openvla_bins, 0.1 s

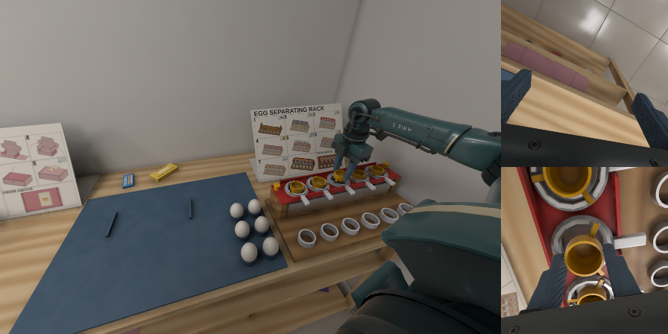R 308 17 624, 0 81 58, 34 55 -76, 40. L -553 296 108, 0 81 58, -86 29 -41, 110. Base. Head -31 35. Camera 511, 0 -81 -58

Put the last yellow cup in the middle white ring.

129 130 131 128 129 129 84 128 128 128 128 128 128 255 128 128 128 128 128
